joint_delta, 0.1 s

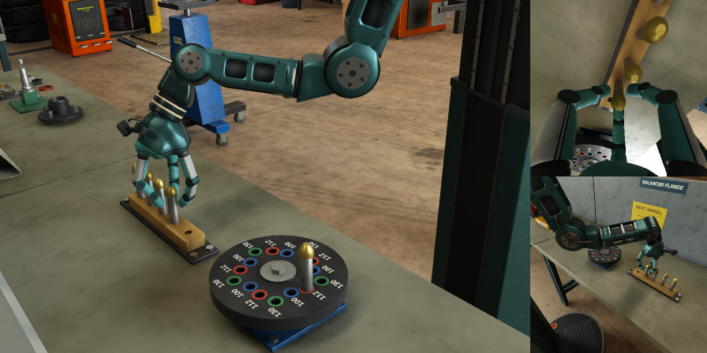R joints 17 12 88 22 -67 145, 501 -89 86, 0 0 -100, -96 -26 0, 31, tips 0 -23 152, 21 12 153, -21 12 153. Torso joints 816. Base. Camera 533 810 547, -20 -88 -44, -97 25 -5

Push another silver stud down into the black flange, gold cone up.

R500498495501508496501i500500500m499500500 B500500500
